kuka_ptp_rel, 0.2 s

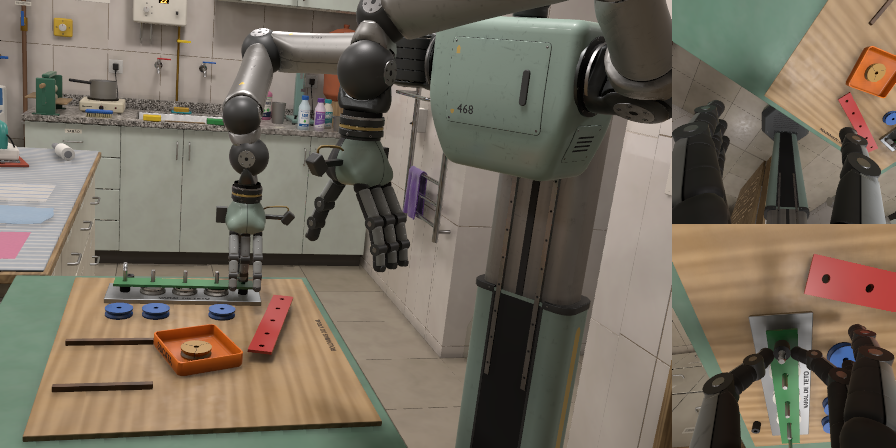R joints 90 73 -117 120 -66 -13 78, 376 -375 67, 0 0 -100, 56 83 0, 18, tips 0 -21 145, 23 79 145, 0 15 146, -23 78 145. L joints 117 15 -118 95 -68 24 -102, 542 63 262, 0 0 -100, 0 -100 0, 126, tips 0 76 145, 23 -74 147, 0 -74 147, -23 -74 147. Torso joints 874. Base. Camera 1247 709 527, -70 -67 -24, -71 70 9

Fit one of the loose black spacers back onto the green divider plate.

R: PTP_REL {A1 2.29, A2 1.57, A3 1.95, A4 0.40, A5 -3.52, A6 2.41, A7 3.00}
R: GRIP(35.2)
R: SET_thumb({thumb_x 0.0, thumb_y -4.4, thumb_z 0.0})
R: SET_index({index_x 0.0, index_y 12.1, index_z -7.1})
R: SET_middle({middle_x 0.0, middle_y 7.0, middle_z -0.1})
R: SET_ring({ring_x 0.0, ring_y 14.4, ring_z -8.2})
